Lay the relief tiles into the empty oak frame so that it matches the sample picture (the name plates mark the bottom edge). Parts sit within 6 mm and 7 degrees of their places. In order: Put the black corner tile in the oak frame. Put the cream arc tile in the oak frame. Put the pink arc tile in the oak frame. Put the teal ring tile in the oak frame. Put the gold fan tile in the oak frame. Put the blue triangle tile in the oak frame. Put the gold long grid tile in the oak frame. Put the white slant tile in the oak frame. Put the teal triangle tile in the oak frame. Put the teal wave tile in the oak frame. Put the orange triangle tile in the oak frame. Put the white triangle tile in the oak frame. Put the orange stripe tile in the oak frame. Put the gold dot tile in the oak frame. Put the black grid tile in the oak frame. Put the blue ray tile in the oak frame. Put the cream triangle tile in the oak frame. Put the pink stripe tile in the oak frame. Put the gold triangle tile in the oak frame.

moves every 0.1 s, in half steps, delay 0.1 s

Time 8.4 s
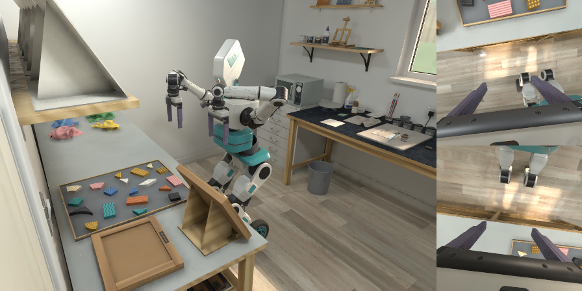C524 R435653665500600500554500416128e430597740 L500655611500600500445500584128e574592603

hold
R500496500 L500496500
R500488500e500488500 L500488500e500488500
R500476500e500476500 L500478500e500476500
R500466500e500466500 L500468500e500466500
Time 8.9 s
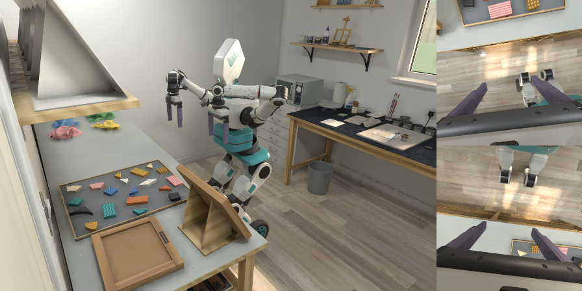C524 R435650665500600500554500416128e430596740 L500653611500600500445500584128e574591603

R500458500e500460500 L500458500e500460500
R500450500e502456499 L500448500e499456503
R500452500e502458499 L500450500e499458503
R500460500e500460500 L500460500e500460500
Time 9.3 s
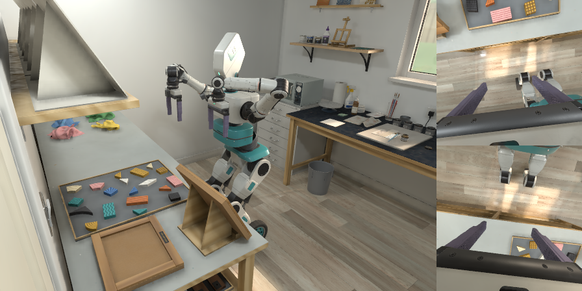C524 R435640665500600500554500416128e430587739 L500642611500600500445500584128e574582603

R500460500e500460500 L500462500e500460500
R500462500e500460500 L500462500e500460500
R500462500e500460500 L500460500e500460500
R500460500e500460500 L500460500e500460500
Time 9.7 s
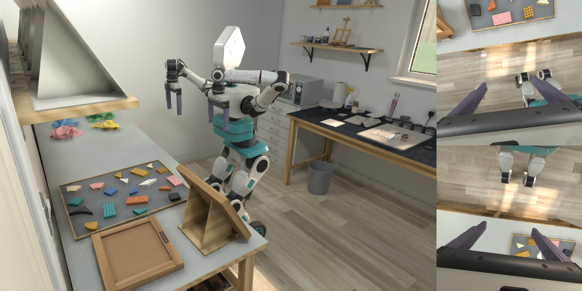C524 R435631665500600500554500416128e430578739 L500634611500600500445500584128e574573604

R500462500e500462500 L500462500e500462500
R500462500e500462500 L500462500e500462500
R500462500e500462500 L500460500e500462500
R500464500e500462500 L500464500e500462500
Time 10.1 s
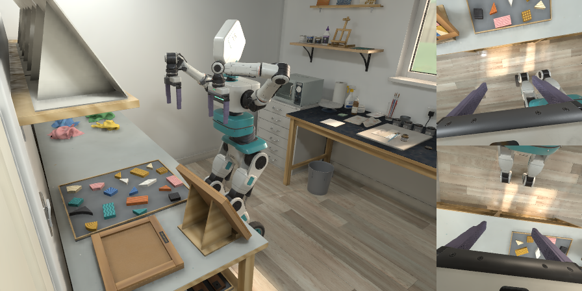C524 R435623665500600500554500416128e430569739 L500625611500600500445500584128e574564604

R500464500e500462500 L500466500e500462500
R500462500e500462500 L500462500e500462500
R500462500e500462500 L500462500e500462500
R500462500e500462500 L500462500e500462500
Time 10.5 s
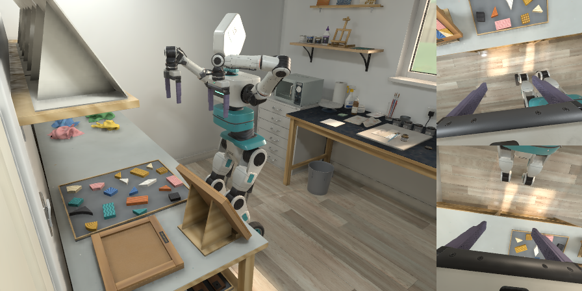C524 R435614665500600500554500416128e430561739 L500616611500600500445500584128e574556604

R500462500e500462500 L500462500e500462500
R500468500e497464499 L500468500e501464497
R500480500e496470501 L500478500e499468496
R500492500
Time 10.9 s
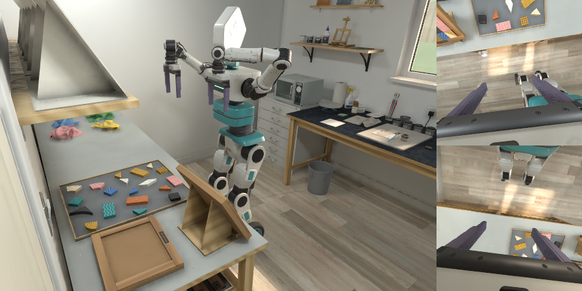C524 R435607665500600500554500416128e430552739 L500609611500600500445500584128e574547603

hold
hold
hold
hold
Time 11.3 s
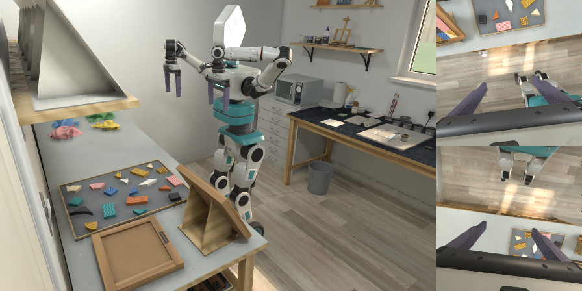C524 R435606665500600500554500416128e429550740 L500608611500600500445500584128e574546603

hold
E488501
E463503
E430505
E399508
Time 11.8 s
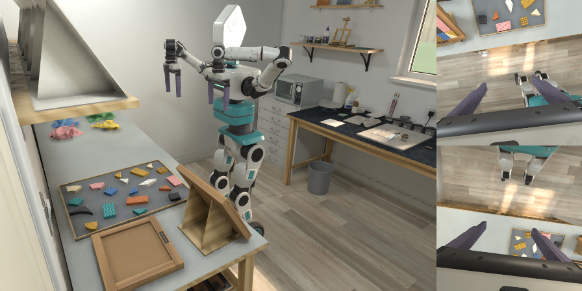C524 R435606665500600500554500416128e429550740 L500608611500600500445500584128e574546603

E375510
E362511
E361510
E374509
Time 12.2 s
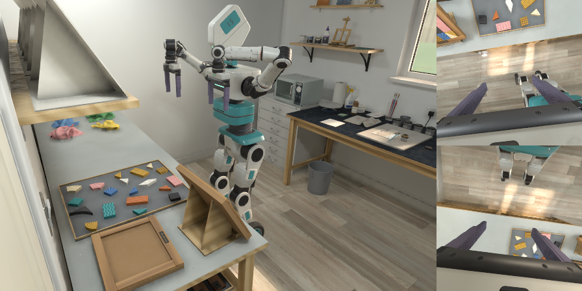C524 R435606665500600500554500416128e429550740 L500608611500600500445500584128e574546603

E398508
E431505
hold
hold
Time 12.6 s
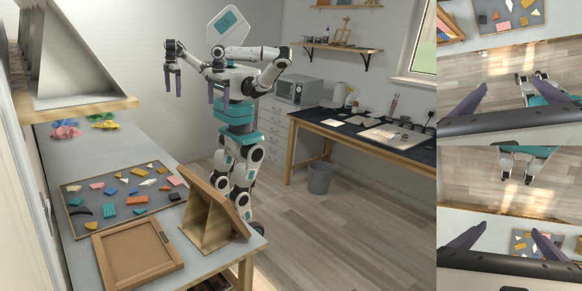C524 R435606665500600500554500416128e429550740 L500608611500600500445500584128e574546603

hold
hold
hold
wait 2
B500500503
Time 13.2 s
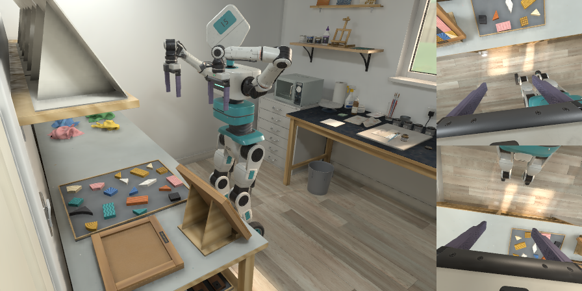C524 R435606665500600500554500416128e429550740 L500608611500600500445500584128e574546603

B500500510
B500500521
L502500500 B500500533
R502500498 B500500543
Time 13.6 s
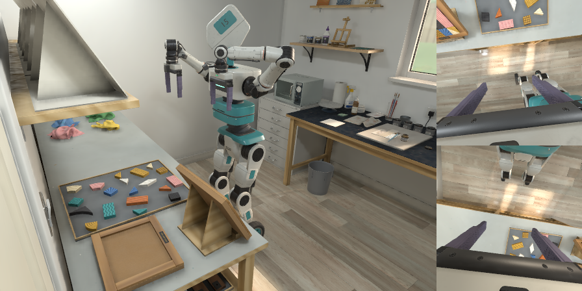C524 R438606660500600500559500420128e428550733 L506608609500600500440500580128e581546606

B500500552
L502500498 B500500560
B500500567
R502498498 B500500571
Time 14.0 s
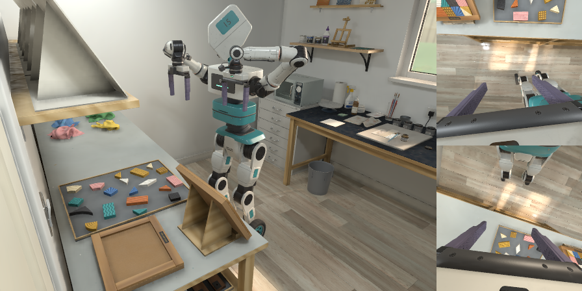C524 R448606646500600500571500430128e427550720 L523608607500600500429500570128e595546613

B500500574
B500500576
B500500576
B500500574
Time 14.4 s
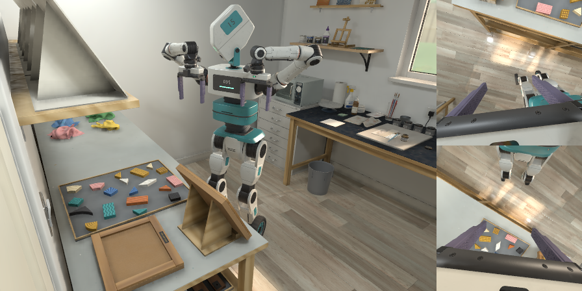C524 R469606626500600500587500451128e431550689 L552608608500600500413500549128e622546635

B500500570
B500500564
B500500557
B500500550
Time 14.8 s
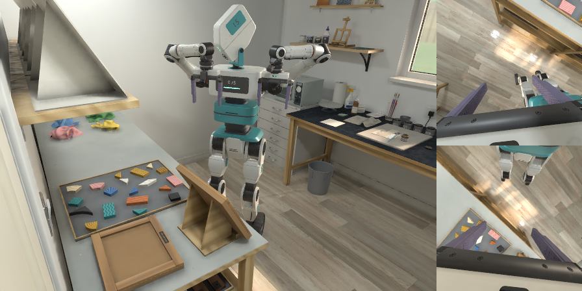C524 R487606616500600500594500467128e436550673 L571608613500600500405500533128e634546650

B500500541
R497500501 B500500530
B500500519
L497498500
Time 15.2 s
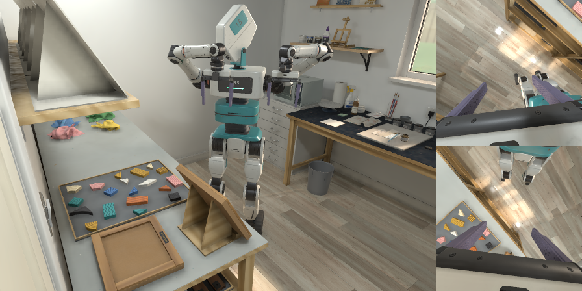C524 R499606611500600500598500478128e443550661 L583608618500600500402500522128e642546664

R497500500 B504500503
L498500499 B512500506
R500502497 B522500511
B530500516
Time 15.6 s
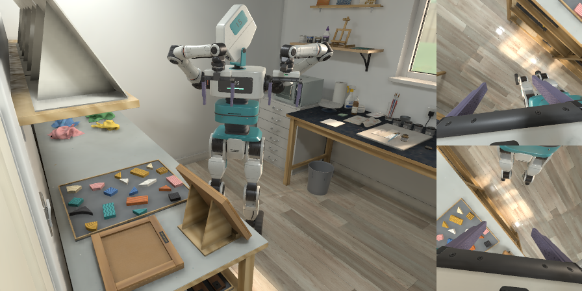C524 R499606608500600500598500480128e443550657 L584608617500600500402500520128e642546664

B538501521
B546501525
B553501527
R501502496 L500502497 B558502530
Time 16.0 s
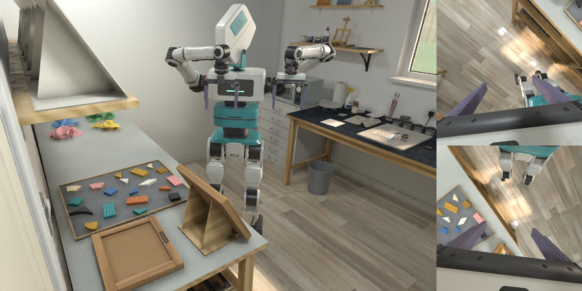C524 R504606588500600500599500487128e444550636 L587608602500600500401500513128e642546655

B561502533
R503500500 B564502535
L501500501 B566502535
B567502535
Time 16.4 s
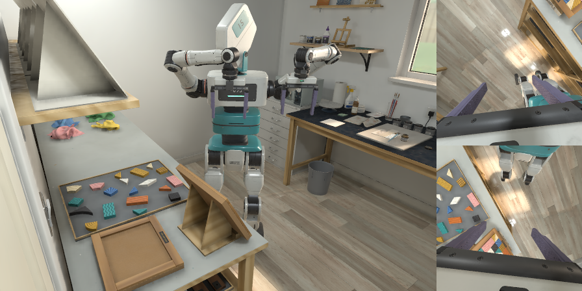C524 R514606554500600500600500499128e450550591 L595608578500600500400500501128e644546635

B567502535
B565502535
B562502533
B557502530
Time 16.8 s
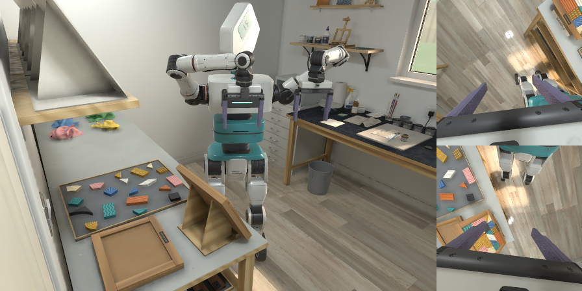C524 R526606527500600500600500508128e457550562 L604608559500600500400500492128e646546623

B552502527
B545501524
B538501521
B530501517
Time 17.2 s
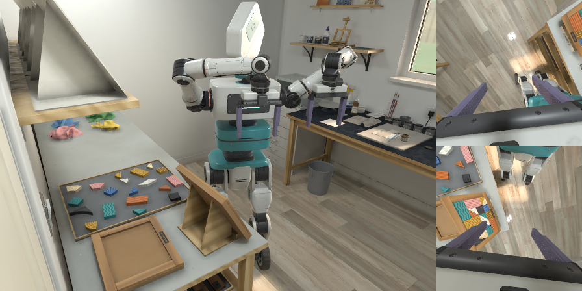C524 R538606505500600500599500516128e467550533 L613608543500600500401500484128e650546610

R498498504 L498498501 B522500512
B512500506
hold
R499498503
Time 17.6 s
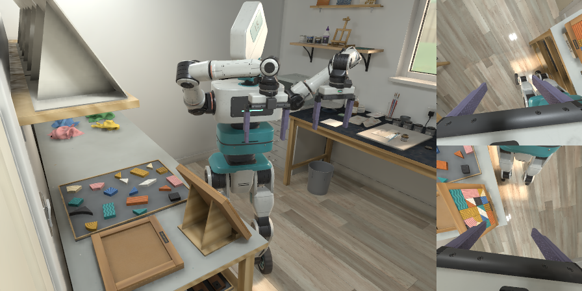C524 R542606497500600500598500519128e472550521 L617608537500600500402500481128e652545604

hold
hold
hold
hold
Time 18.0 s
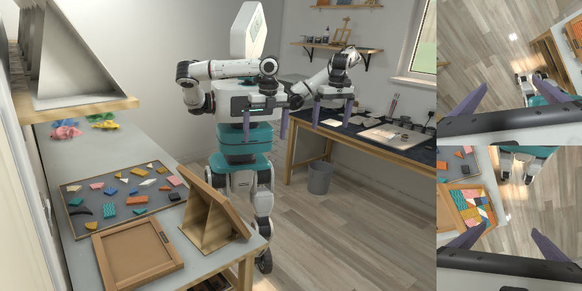C524 R542606498500600500598500519128e472550521 L617608538500600500402500481128e652545604

hold
R476500502500506500460
R446504498500514500460
R419512474500520500460
R403520449500526500500
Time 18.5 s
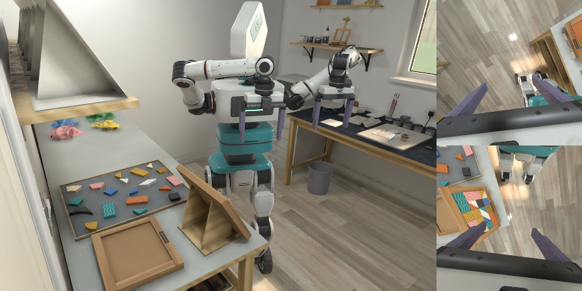C524 R537606498500600500599500514128e466551521 L617608538500600500402500481128e652545604

R396528444503530501460e424522508
R391534448501530502470e424522512
R389536456498530501500e422526516
R386540463500530500500e422530520
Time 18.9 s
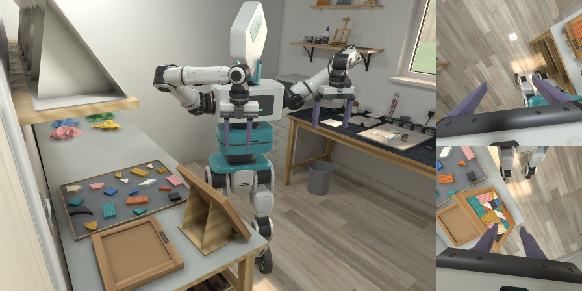C524 R514612487500600500600500492059e449556523 L617608538500600500402500481128e652546604

R385542470500530500500e425534526
R383544478499530503500e428534531
R382544485499530503500
R384544493500530500500
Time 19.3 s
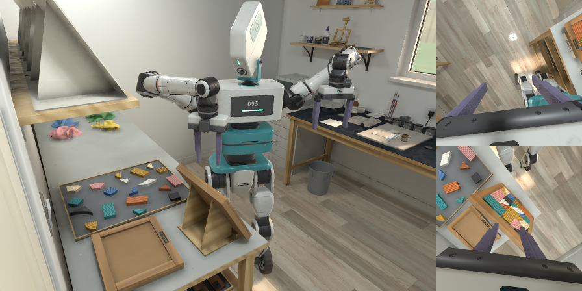C524 R485623479500600500594500467059e427565531 L617608538500600500402500481128e652546604

R384548500501530502500
R383548508501530502500
R385550516501530502500e439544559
R387552524501530502500e446546560
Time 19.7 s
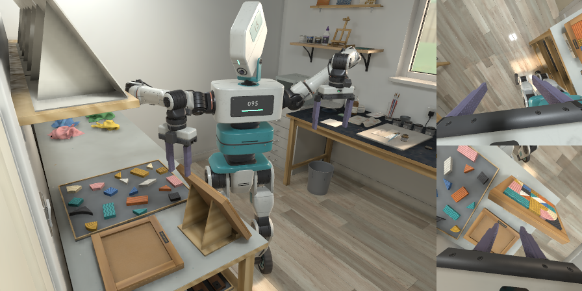C524 R462632480501600500585500448059e416574539 L617608538500600500402500481128e652546604

R390552529498530501500e449554565
R394556536498530501500
R403558552501530502500
R413560566501530502500
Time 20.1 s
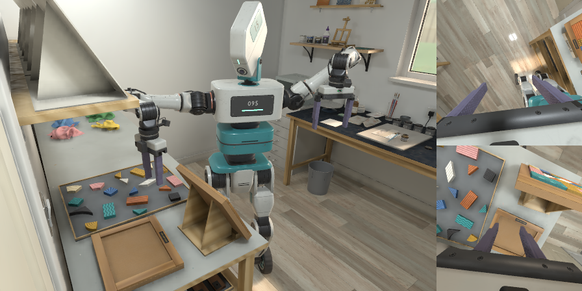C524 R437644486501600499571499430059e404586554 L617608538500600500402500481128e652545604

R425562576501530502500
R434568582501530502500
R442572585501530502500
R450576587501530502500
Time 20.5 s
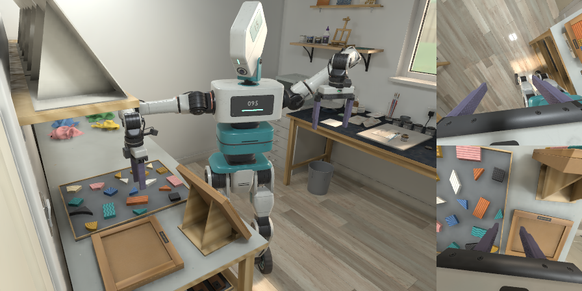C524 R420659503500600499553499415059e398603574 L617608538500600500402500481128e652545604

R459580587502528499500
R466582583502528499500e519546592
R476576573501526502500e523538579
R486564558501522502500e521526562
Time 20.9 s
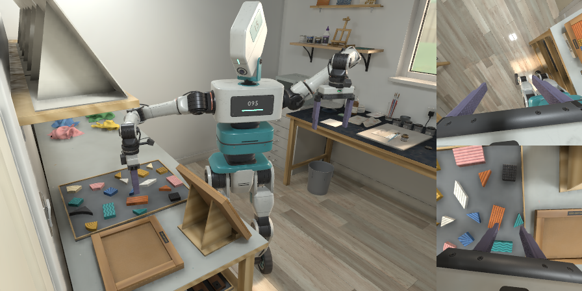C524 R410676522501600500532500405059e401615596 L617608538500600500402500481128e652545604

R494550538500514500500e515514540
R496538523500508500500e511510524
R498524513500504500500
R498514505
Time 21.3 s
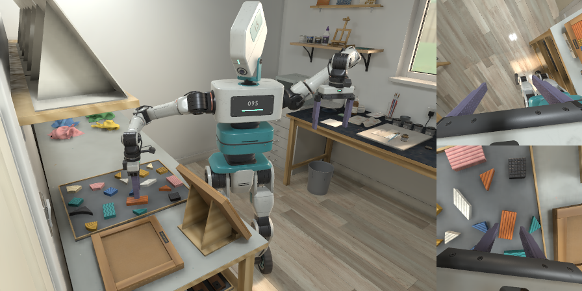C524 R408688531500600500521500402059e404619606 L617608538500600500402500481128e652545604

hold
R500502500
hold
hold
hold
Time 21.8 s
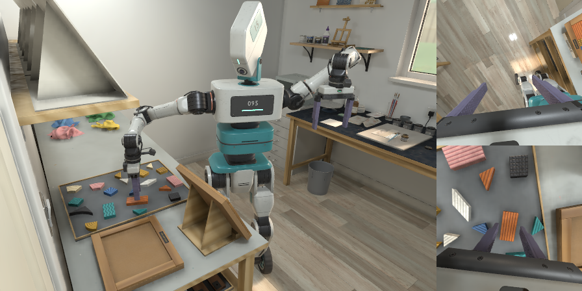C524 R408690532500600500520500402059e405619607 L617608538500600500402500481128e652545604

R484480495500502500491
R464460488500504500500
R441452480500506500500e490492474
R424452474500508500500e488492466
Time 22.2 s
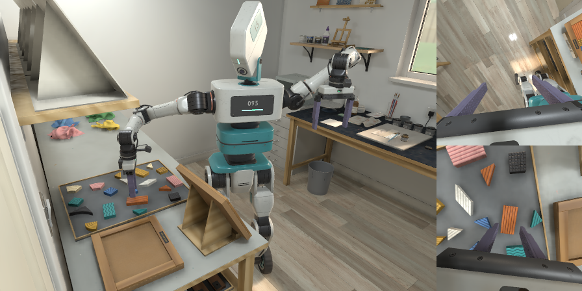C524 R403685530500600500518500402059e404618606 L617608538500600500402500481128e652545604

R412458469500508500500e485484460
R406468467501506502500e485480456
R404488466501508502500e485478449
R403508465499508503500e486476442
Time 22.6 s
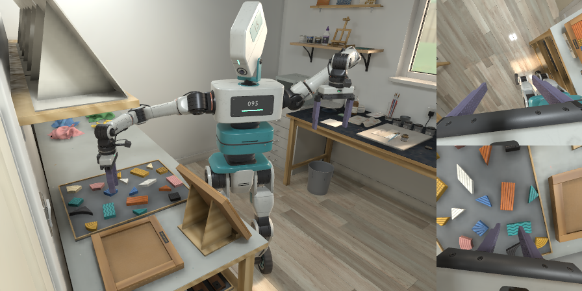C524 R383676523501600500512500401050e401615597 L617608538500600500402500481128e652546604

R405528466499508503500e489476440
R412540469499506503500e491474434
R424544474499506503500e495468437
R439540481499506503500e498460442
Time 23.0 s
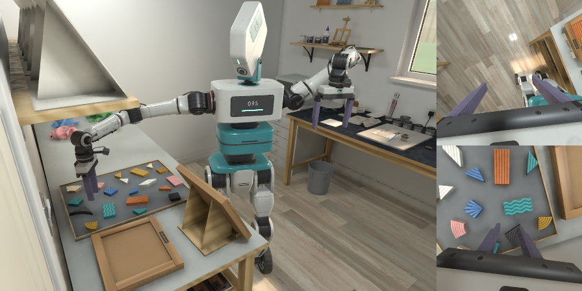C524 R363683516502600500507500400050e398609583 L617608538500600500402500481128e652545604

R458534487e501464452
R472528490500502504500e503474460
R484518495e503484476
R492512498
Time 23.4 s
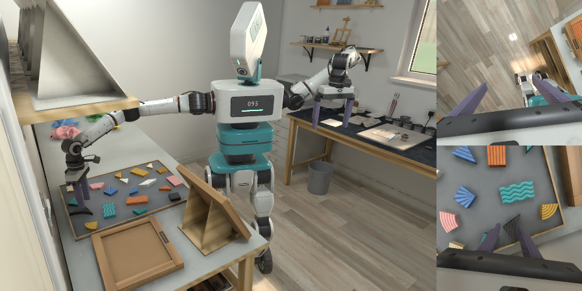C524 R355689513500600500504500400050e398601571 L617608538500600500402500481128e652546604

hold
R500504500
hold
hold
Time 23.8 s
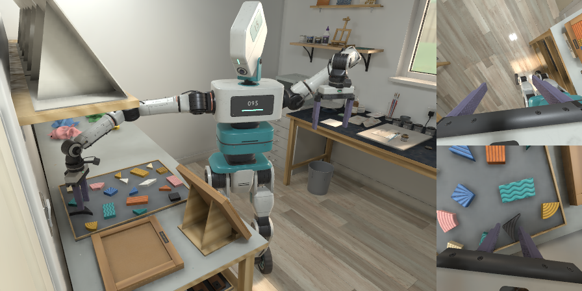C524 R354691513500600500504500400050e399600569 L617608538500600500402500481128e652545604

hold
R497508502
R492516502
R491518500
R497518499
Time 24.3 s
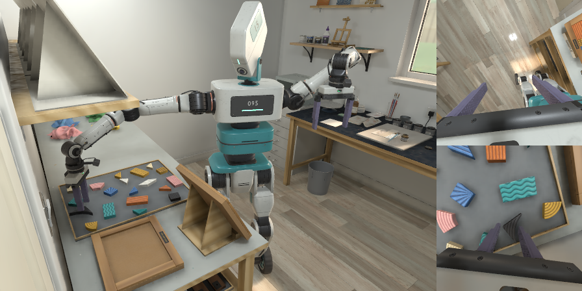C524 R353692514500600500504500400050e399600568 L617608538500600500402500481128e652545604

R498514501
R498510501
R500506500
hold
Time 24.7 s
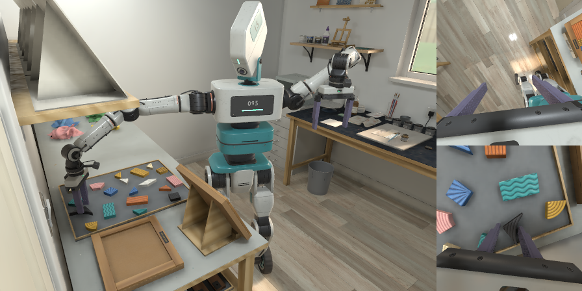C524 R353696514500600500504500400050e400598565 L617608538500600500402500481128e652545604

hold
R500500500499500498477
hold
hold
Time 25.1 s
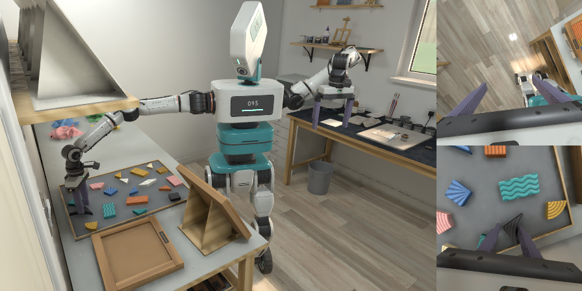C524 R353696514500600500504500400050e400598564 L617608538500600500402500481128e652545604

hold
hold
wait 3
R502474499
R502446499500498500500
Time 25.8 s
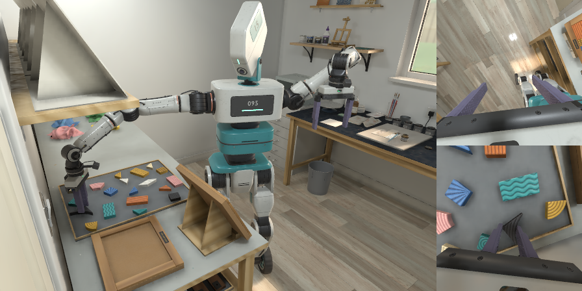C524 R353696514500600500504500400039e400598564 L617608538500600500402500481128e652545604

R498434501e493506536
R497438504e494500522
R499464503
hold
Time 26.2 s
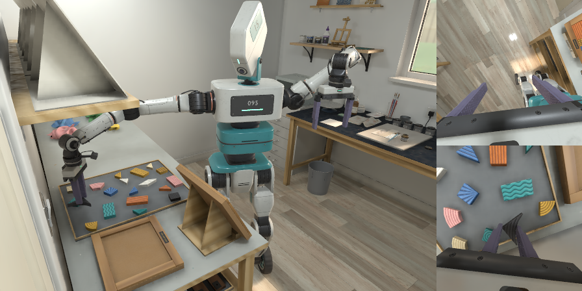C524 R353683514500600499505499400039e398600572 L617608538500600500402500481128e652545604

R500498500
hold
R500500500
B500500501
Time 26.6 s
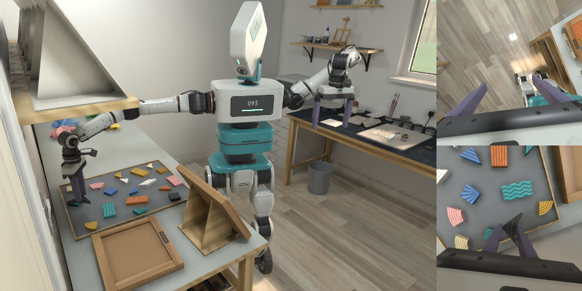C524 R353681514500600500505500400039e398600572 L617608538500600500402500481128e652545604

B500500510
B500500525
B500500542
R503498496501500502500 L503500501 B500500554
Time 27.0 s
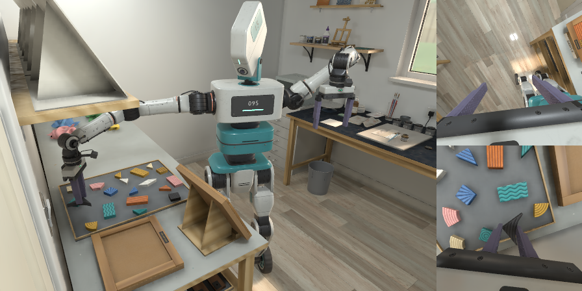C524 R356682508501600500508500400039e399600567 L619608541500600500403500477128e652545608

B500500561
R502500499 L501500502 B500500562
B500500558
B500500547
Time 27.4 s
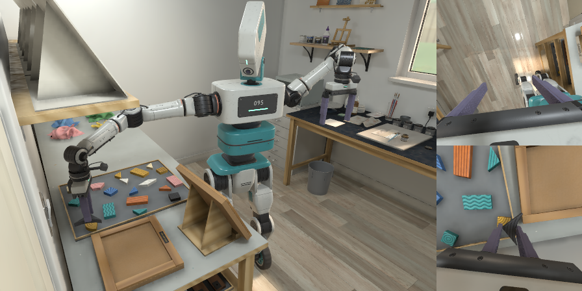C524 R378682477500600500526500403039e409600544 L630608558500600500408500460128e650545630

R498500500 B500500532
B500500515
R496500503 L497500496 B506500505
B519500504
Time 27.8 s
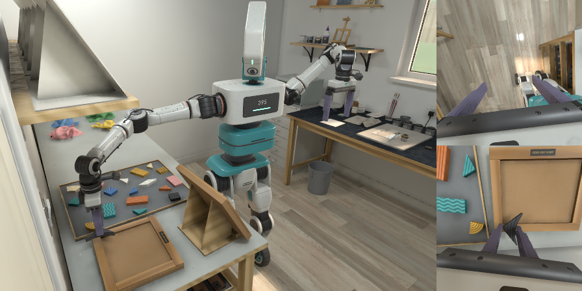C524 R392682462500600500536500407039e416600531 L635608569500600500413500451128e647546643

B535500509
B547501514
B553501516
R500500500 B552501515
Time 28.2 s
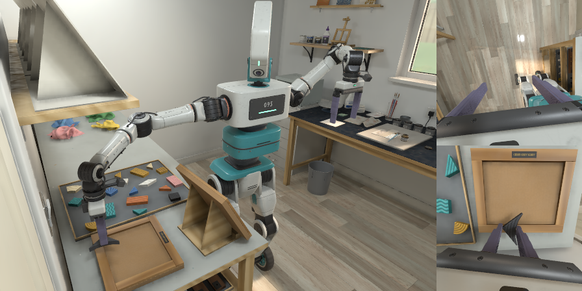C524 R402682447500600500539500408039e425600517 L642608559500600500414500448128e653545634

B546500513
B536500511
B521500507
L498498504
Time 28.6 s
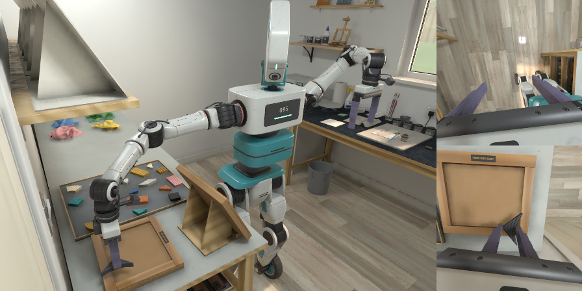C524 R421682422500600500543501410039e441600492 L656608545500600500417500445128e663545620

hold
hold
hold
hold
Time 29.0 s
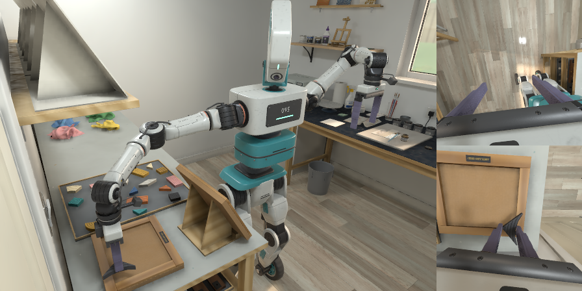C524 R421682422500600500543500410039e440600493 L655608546500600500417500445128e663545620

hold
hold
hold
R504500500500516500500
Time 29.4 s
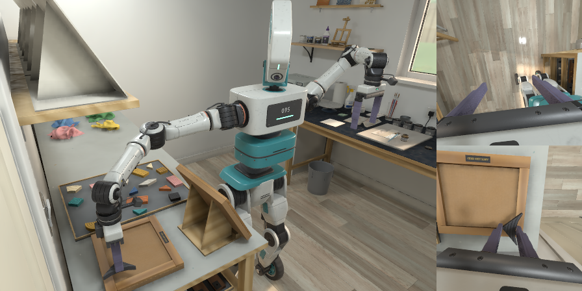C524 R421682422500600500543500410039e441600493 L656608546500600500417500445128e663545620

R510500501500534500500
R514500500500552500500
R518502500500566500500
R520502500500572500500
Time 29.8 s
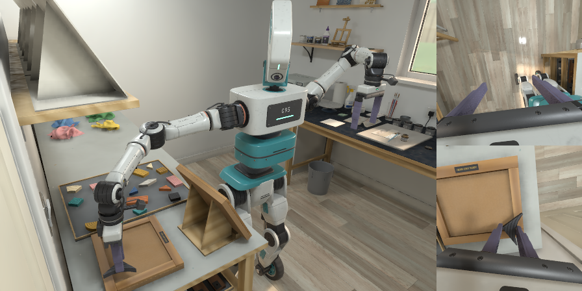C524 R423682422500600500520500402039e440600494 L656608545500600500417500445128e663545620

R522500500500574498500
R522500500500574498500
R520502502500576500500e497504508
R520502502500576500500e497506508
